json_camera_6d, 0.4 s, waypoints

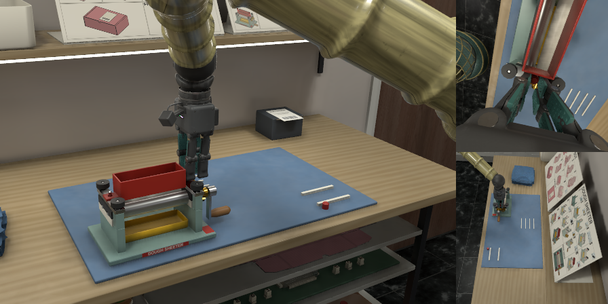R -73 35 1054, -4 93 36, -50 -33 80, 15. Base. Camera 562, 3 -93 -37
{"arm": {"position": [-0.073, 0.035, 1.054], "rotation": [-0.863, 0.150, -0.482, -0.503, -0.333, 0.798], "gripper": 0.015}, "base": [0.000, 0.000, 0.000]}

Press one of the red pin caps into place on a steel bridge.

{"arm": {"position": [-0.073, 0.035, 1.054], "rotation": [-0.864, 0.162, -0.477, -0.503, -0.331, 0.798], "gripper": 0.026}, "base": [0.000, 0.000, 0.000]}
